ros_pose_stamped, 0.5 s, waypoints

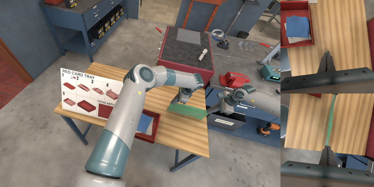R 747 -193 940, 13 18 -98, 99 3 13, 2. L 737 50 940, 13 18 -98, 99 3 13, 2. Base. Camera 167 178 1650, 62 12 -78, 29 -95 8
right_pose: {position: {x: 0.7467, y: -0.1929, z: 0.9404}, orientation: {x: -0.686, y: -0.719, z: -0.109, w: 0.017}}
right_gripper: {position: 0.0020}
left_pose: {position: {x: 0.7371, y: 0.0501, z: 0.9403}, orientation: {x: -0.688, y: -0.717, z: -0.110, w: 0.017}}
left_gripper: {position: 0.0021}
base: {forward: 0.0000, left: 0.0000, turn_left: 0.000}

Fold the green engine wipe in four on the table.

right_pose: {position: {x: 0.7057, y: -0.1949, z: 0.9114}, orientation: {x: -0.678, y: -0.718, z: -0.155, w: -0.032}}
right_gripper: {position: 0.0017}
left_pose: {position: {x: 0.6957, y: 0.0484, z: 0.9118}, orientation: {x: -0.679, y: -0.716, z: -0.157, w: -0.032}}
left_gripper: {position: 0.0029}
base: {forward: -0.0001, left: 0.0000, turn_left: 0.000}
